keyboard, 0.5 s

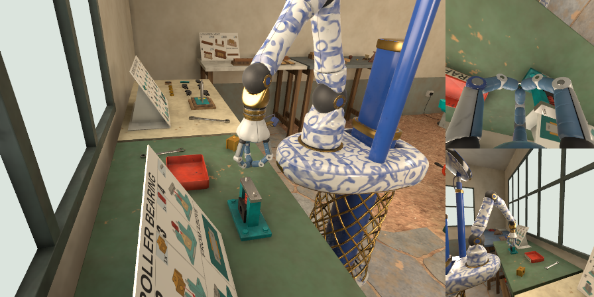R 91 407 684, 0 100 -1, 19 -1 -98, 8, tips 0 -11 131, 9 6 132, -11 7 133. Base. Camera 508, 1 46 89, 100 -2 0

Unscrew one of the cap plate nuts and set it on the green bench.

> d4 f54 w16 e32 x8 index -1 1 0 middle 2 0 -1
